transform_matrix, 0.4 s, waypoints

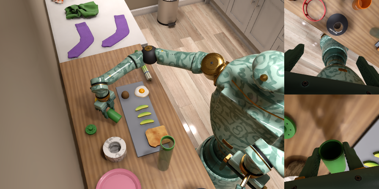R 471 -518 77, -4 16 -99, -95 -31 -2, 46. L 391 132 364, 0 0 -100, 0 -100 0, 110. Base. Camera 799 119 1196, -39 -44 -81, -76 65 1
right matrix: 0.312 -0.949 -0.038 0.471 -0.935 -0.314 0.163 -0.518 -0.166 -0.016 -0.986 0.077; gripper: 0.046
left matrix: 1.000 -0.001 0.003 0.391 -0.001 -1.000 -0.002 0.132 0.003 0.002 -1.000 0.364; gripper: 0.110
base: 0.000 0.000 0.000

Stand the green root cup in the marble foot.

right matrix: 0.635 -0.771 0.047 0.479 -0.771 -0.636 -0.028 -0.506 0.051 -0.019 -0.998 0.085; gripper: 0.040
